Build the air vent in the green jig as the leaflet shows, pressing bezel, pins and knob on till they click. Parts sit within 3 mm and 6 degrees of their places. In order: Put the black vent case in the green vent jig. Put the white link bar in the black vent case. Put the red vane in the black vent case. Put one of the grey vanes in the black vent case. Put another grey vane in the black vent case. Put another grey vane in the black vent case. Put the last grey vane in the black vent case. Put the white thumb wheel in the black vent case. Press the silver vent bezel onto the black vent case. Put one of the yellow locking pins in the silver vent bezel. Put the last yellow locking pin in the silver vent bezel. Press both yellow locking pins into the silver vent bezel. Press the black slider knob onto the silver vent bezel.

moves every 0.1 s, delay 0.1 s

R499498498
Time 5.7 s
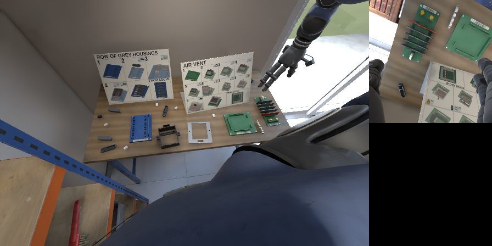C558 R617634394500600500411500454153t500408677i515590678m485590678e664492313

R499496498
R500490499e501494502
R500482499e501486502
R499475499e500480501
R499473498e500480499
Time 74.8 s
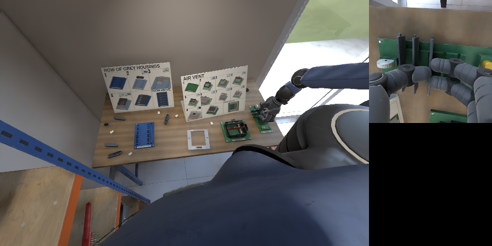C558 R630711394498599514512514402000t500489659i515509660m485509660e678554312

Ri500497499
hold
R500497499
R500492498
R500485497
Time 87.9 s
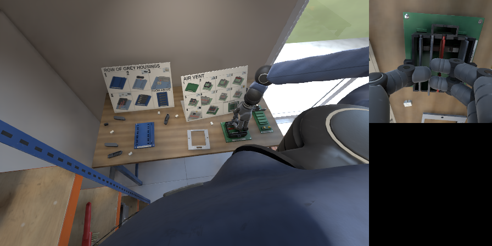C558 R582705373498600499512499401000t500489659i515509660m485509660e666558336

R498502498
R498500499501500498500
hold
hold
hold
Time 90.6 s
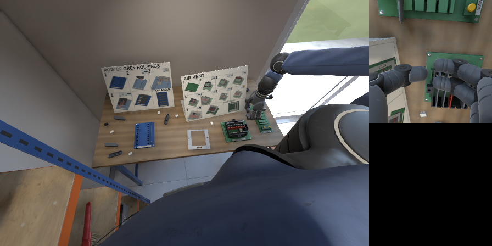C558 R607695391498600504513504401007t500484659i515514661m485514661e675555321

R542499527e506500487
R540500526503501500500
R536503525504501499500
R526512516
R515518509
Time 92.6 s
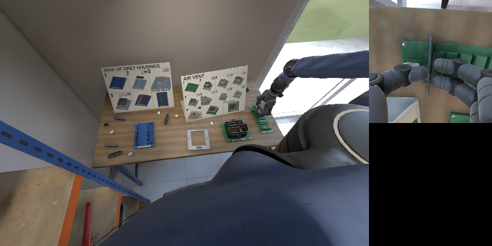C558 R629711405499600509512509401007t500484659i515514661m485514661e673556325

Rt500505499i500495499m500495499
Rt500506499i500494499
Rm500495500
Rt500504500i500496500m500495500
Rt500500499i500499499m500499499
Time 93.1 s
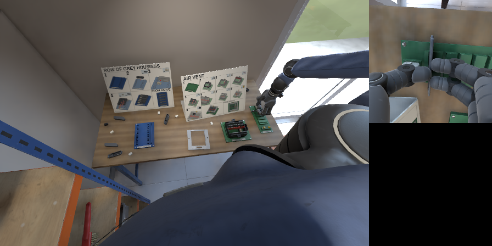C558 R629711405499600509512509401000t500490659i515509660m485509660e673556325

Rt500502498i500498498m500498498
hold
Rt500503498i500497499m500498499
hold
R500497498
R500492498
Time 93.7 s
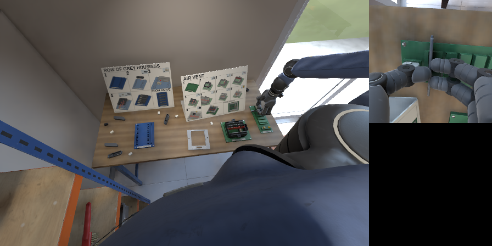C558 R629711405499600509512509401000t500489658i515509660m485509660e673556324

R500484498
R499472498
R498465496
R491468491
R482476484499500501500e504502489
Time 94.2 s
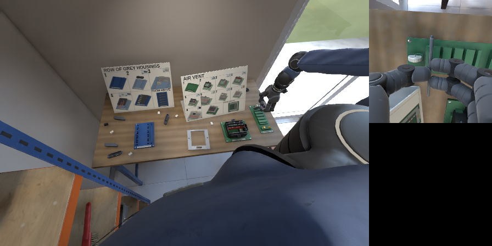C558 R626697403499600509512509401000t500489658i515509660m485509660e677554317

R470487474498500501500e502503495
R462495467497500501500e499503501
R460499464497500502500
R459499463497500502500
R459499461497500502500
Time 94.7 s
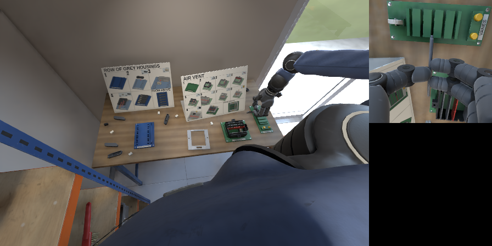C558 R608695387497600505512506401000t500489658i515509660m485509660e677555315

R459498462497499502500
R459499463497499502500
R460499464497500502500
R466501468497500502500
R473503475
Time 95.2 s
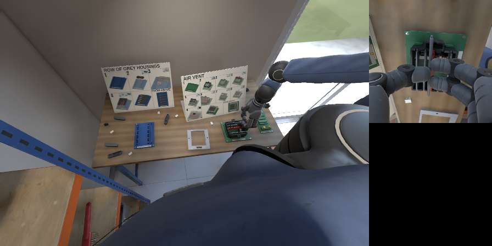C558 R587695368494600501512502401000t500489658i515509660m485509660e674555322

R484508485498500501500
R493511493499500501500
R498507498
R500501498
hold
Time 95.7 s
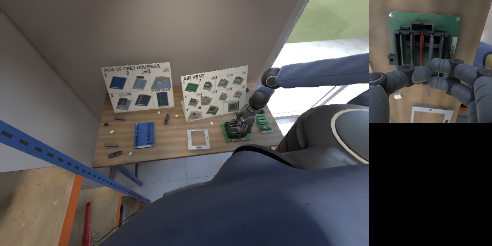C558 R583699364493600500512500401000t500489658i515509660m485509660e672556326

hold
R498501499495500499500
R498504500490500498500
R498505501492500499500
R499504500
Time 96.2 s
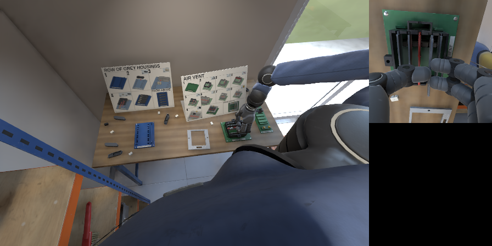C558 R583701364494599490512491401000t500489658i515509660m485509660e669557332

R500503498
R500502497
R501501498
hold
R500500500
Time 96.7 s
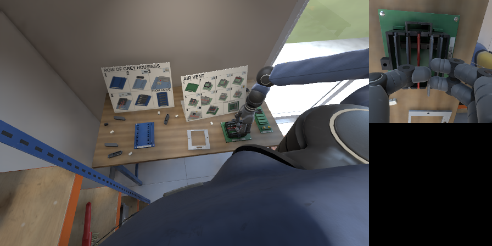C558 R583703364494599490512491401000t500489658i515509660m485509660e668557333

R500501500
R501501499501500500500
R500502498503500499500i500496498m500499500
R499502497506500498500
R498502497508500496500
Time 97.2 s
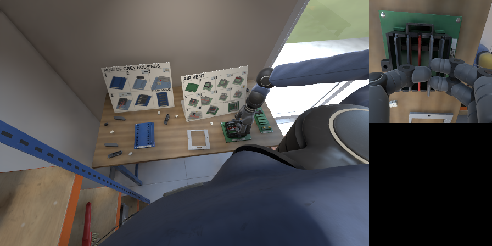C558 R583705364495600494512495401000t500489658i515509660m485509660e668557333

R497502497506500496500
R497503498502500497500
hold
hold
hold
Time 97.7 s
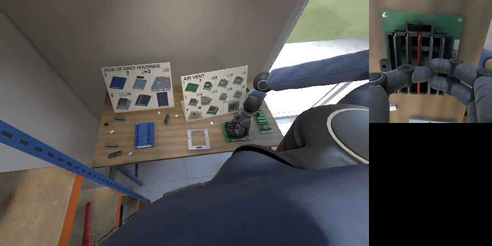C558 R583706364500600499512499401000t500489658i515509660m485509660e667558335

Rt500503499i500497498
Rt500501500i500499500
Rt500499500i500501500m500501500
Rt500497500i500502500m500503500
R500498499i500503500
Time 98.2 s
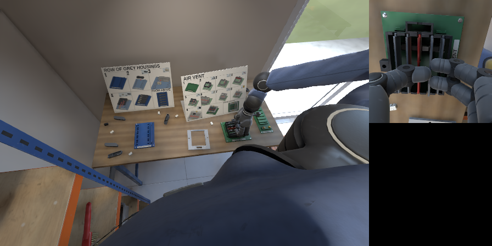C558 R583706364500600499512499401000t500488658i515510660m485511660e667558335

Ri500503500
hold
R499497499
R499495499
R499490498
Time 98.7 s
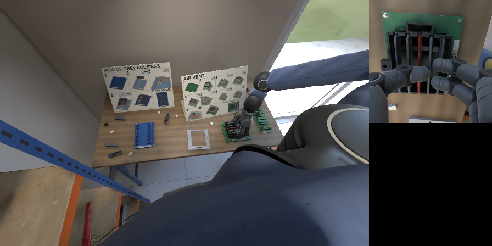C558 R583705364500600499512499401003t500486659i515512660m485512660e667558335

R500484498t500496500i500504500m500504500
R501477500500501499500t500494500i500506500m500506500
R503474502500503499500t500494500m500506500
R507481507500508500500
R511491512499512500500
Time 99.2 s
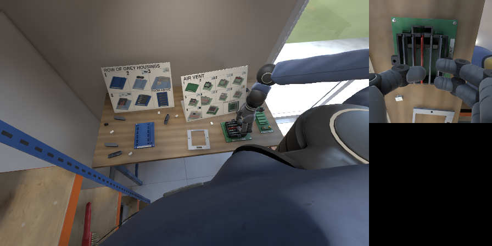C558 R584695366500600499506499400015t500481659i515518660m485518660e671556329

R515497516499515500500
R517499518499517500500
R518499520499518500500
R518498520499519500500
R518498519500519500500e502501493
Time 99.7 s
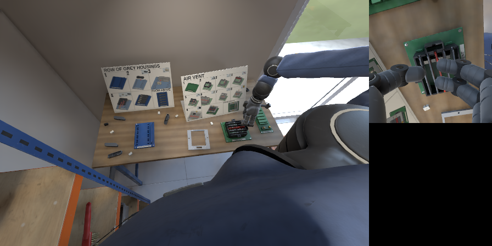C558 R594695376499600497474497404016t500480659i515518660m485518660e672555326

R519498519500518500500e502502494
R519498519500518500500e501501496
R518499519499519500500e500500498
R518499520499519500500e500501499
R518498520500518500500
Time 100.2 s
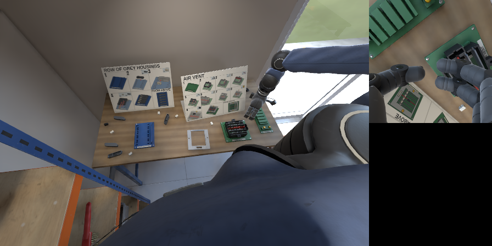C558 R605695389497600496439495421016t500480659i515518660m485518660e673555324

R518498519500518500500
R518498519500519500500
R518498519500519501500
R518498519500518501500
R519498519500518500500
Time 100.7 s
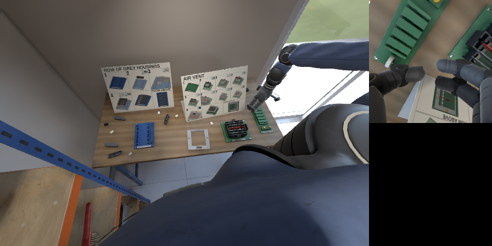C558 R614695399494600496417493444016t500480659i515518660m485518660e673555324

R519498520500519500500
R518498520500519501500
R518499519500518501500
R517500517500517500500
R516503515500516500500
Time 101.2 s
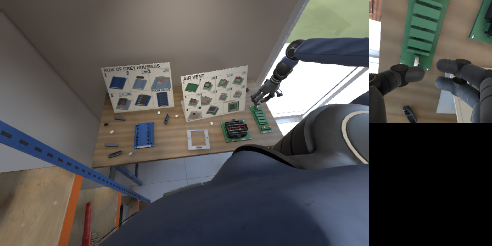C558 R625695410491600498403491476016t500480659i515518660m485518660e672555326

R511511511500511500500
R507518507501507500500
R502519503
R500515499501501500500
R500508498
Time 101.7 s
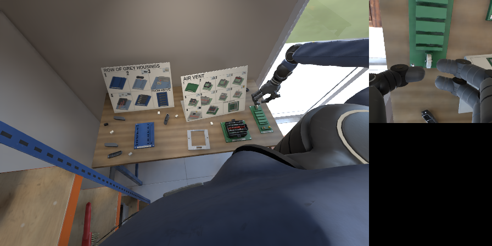C558 R628704414491600499401491488016t500480659i515518660m485518660e669556330

hold
hold
hold
R499502499
R498506499500500499500
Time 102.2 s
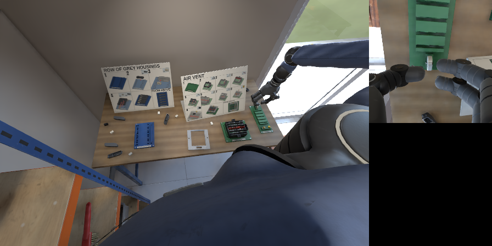C558 R628705414491600499401491488016t500480659i515518660m485518660e669556331

R498510499
R498511500
R499510499
R500506498
R500502498
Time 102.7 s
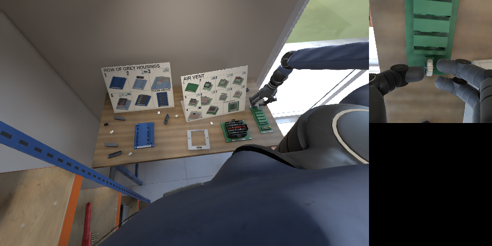C558 R628711414492600499401492488016t500480659i515518660m485518660e667557334

hold
R499498499
Rt500506500i500495500m500496500
Rm500495500
Rt500506500i500495500m500495500
Rt500504500i500495500m500495500
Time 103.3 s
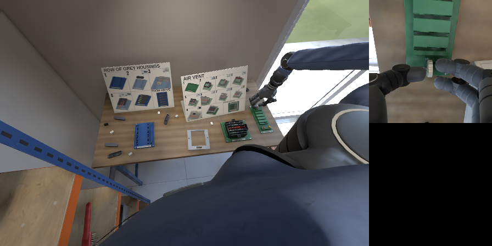C558 R628712414492600499401492488008t500485659i515514660m485515660e667557334

Rt500503500i500495500m500495500
Rt500503500i500495500m500495500
Rt500499499i500499499m500499499
Rt500501498i500498498m500498498
Rt500503497i500497497m500497497
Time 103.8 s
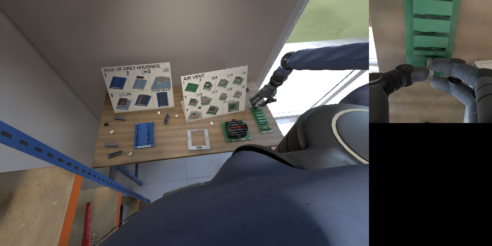C558 R628712414492600499401492488002t500487659i515511661m485511661e667557334

Rt500503498m500498498
Rm500497499
Rt500503499
hold
hold
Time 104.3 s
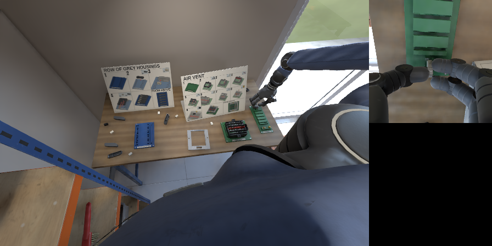C558 R628712414492600499401492488002t500487658i515511660m485511660e667557334

R500492498
R500485498
R499476499
R499470498
R495469493500500499500
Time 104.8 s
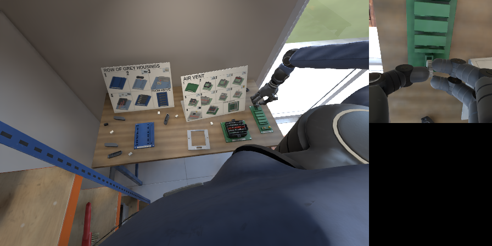C558 R628704414491600500401492488002t500487658i515511660m485511661e670556329

R491473486500500498500
R483483476500500497500
R477493466500500496500e503502491
R472497461500500495500e502504493
R470498458500500495500
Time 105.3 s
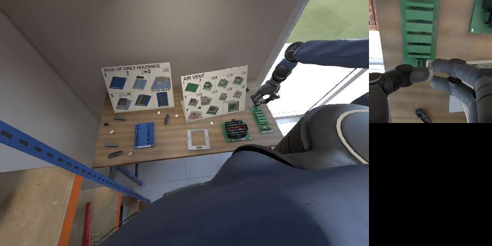C558 R620695402497600501401497488002t500487658i515511660m485511661e674555322

R470499456500500495500
R471500456500500494500
R470499458500500495500
R471499459500500495500
R476500465500500496500
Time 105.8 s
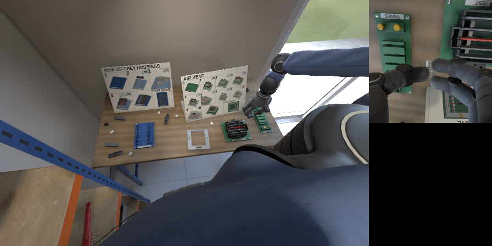C558 R604695380507600502401508488002t500487658i515511660m485511661e673555324

R481502473500499497500
R489506484
R496509492499500499500
R499506497
hold
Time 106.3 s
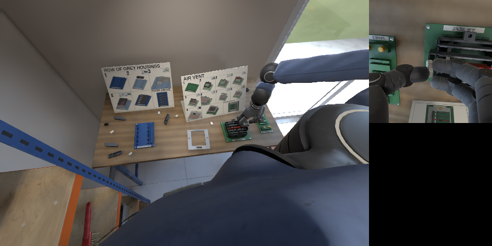C558 R597699370512599502402512488002t500487658i515511660m485511661e670556330

hold
hold
R498500499499499505500
R498502500499499508500
R499503499499499506500m500497497
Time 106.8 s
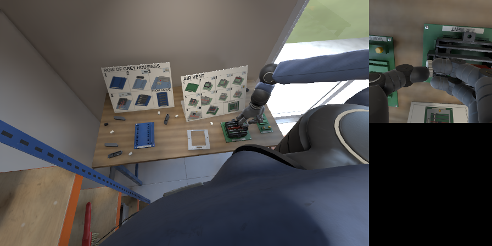C558 R597700371506600501401506487002t500487658i515511660m485511661e672556326

R499502499
R499501499
R499501499
hold
R500500498
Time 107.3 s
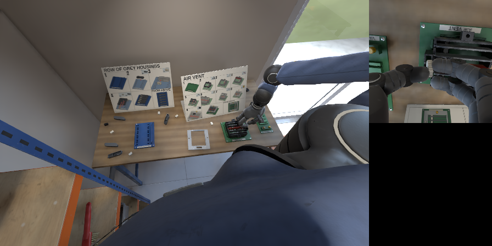C558 R596701371504600500401504486002t500487658i515511660m485511660e672556326

R500500498500500501500
R500500498500500503500
R502500499500500506500
R503500499499500509500e512499476
R502500499500500507500
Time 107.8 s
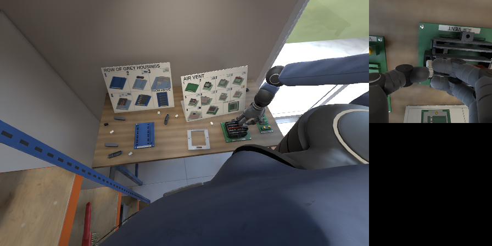C558 R597702371498600500401498486002t500487658i515511660m485511660e675555320

hold
hold
hold
R499498499500500499500
R499498499500500497500
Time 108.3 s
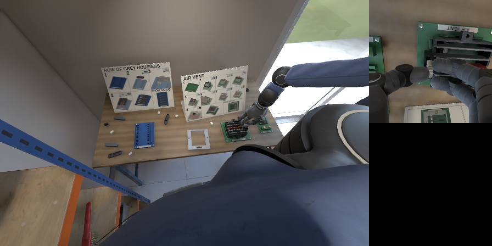C558 R597702371494600500401494486002t500487658i515511660m485511660e676555319

R499497498501500496500
R498495498501501496500
R499495498501501495500
R499496499501500495500
R499496499500500495500
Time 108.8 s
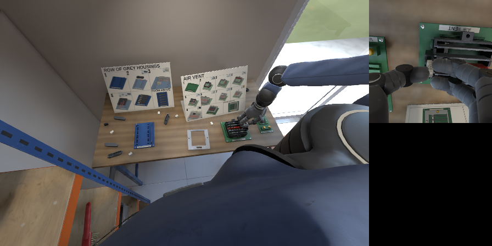C558 R597701371501600501401501487002t500487658i515511660m485511660e674556323

R499496498500500495500
R499496498501500496500
R499496498501501496500
R500496498500501495500
R499496499500500496500
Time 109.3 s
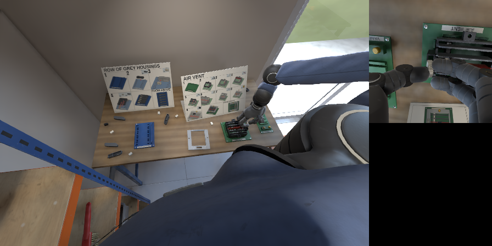C558 R597699370509600502401509488002t500487658i515511660m485511660e671556328

hold
hold
hold
R499501498500500501500
R499503499500501502500
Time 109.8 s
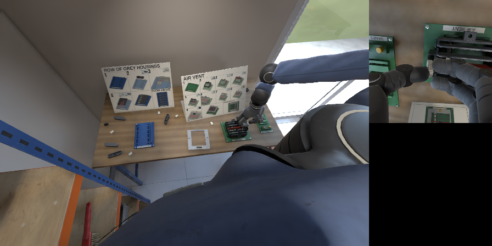C558 R597699370511599502401511488002t500487658i515511660m485511660e670556329

R499503499500501502500
R499502499
R499501498
R499500498
R499500498
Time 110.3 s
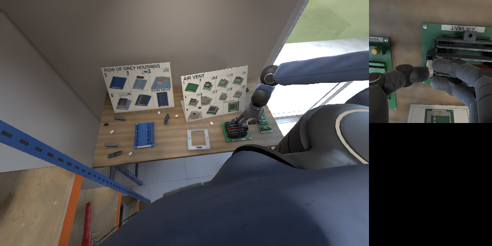C558 R597701370509600501401509489002t500487658i515511660m485511660e671556329

hold
R499500499500500501500
R500500499500500503500
R502500499499500506500
R503500499499500509500
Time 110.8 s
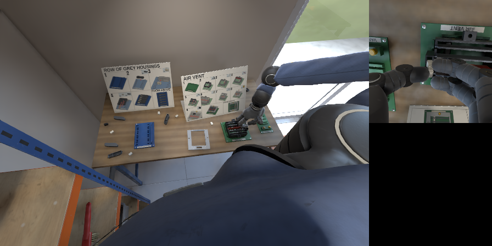C558 R597702370504600501401504488002t500487658i515511660m485511660e672556326

R502499499500500507500
hold
hold
Rt500502500i500495498m500497499
hold
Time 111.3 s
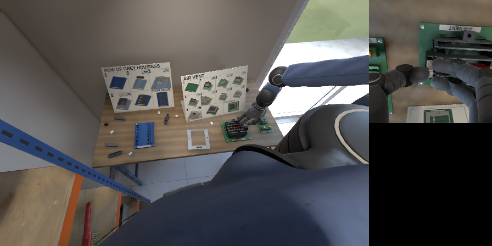C558 R597702371498600500401498488002t500487658i515511660m485512660e674555322

R500498498
R500497498
hold
R498498499
R498500499
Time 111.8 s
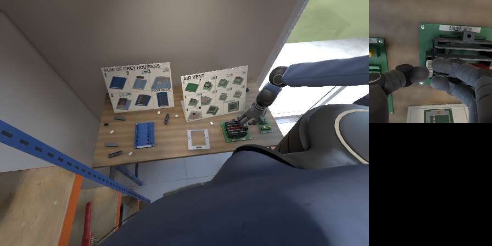C558 R597702371498600500401498488002t500487659i515511661m485511660e675555321

R499502499500500502500
R501503499500500504500
R502502499499500505500
R501500498500500504500
hold
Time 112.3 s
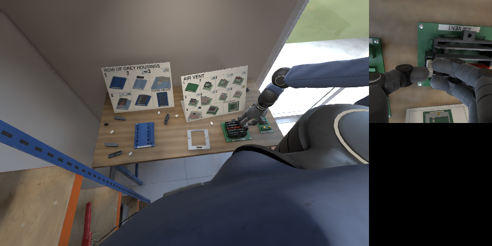C558 R597704371492600500401492488002t500487659i515511661m485511660e676555319

hold
hold
R500501500499500503500
R501503500499500505500
R501503499500500505500e504502490
